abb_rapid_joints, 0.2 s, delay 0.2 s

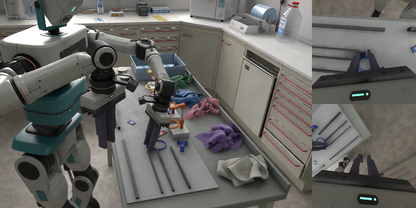R joints 115 66 -93 108 -74 106 62, 400 -331 253, 0 0 -100, -31 -95 0, 24. L joints 85 8 -99 71 -77 76 -80, 456 -32 27, -20 -17 -97, -63 77 0, 29. Torso joints 402. Base. Camera 662 -929 738, -17 85 -49, 98 22 3
T_ROB_R: MoveAbsJ [114.9,66.3,-92.9,108.5,-74.0,105.7,62.1], vmax, fine, tool0;
T_ROB_R: g_MoveTo 24.4;
T_ROB_L: MoveAbsJ [84.5,8.3,-98.8,71.2,-77.1,76.0,-80.3], vmax, fine, tool0;
T_ROB_L: g_MoveTo 29.2;
Set_torso [402.3];
Set_base [0.0,0.0,0.0];

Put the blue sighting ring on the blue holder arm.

T_ROB_L: g_MoveTo 0.2;
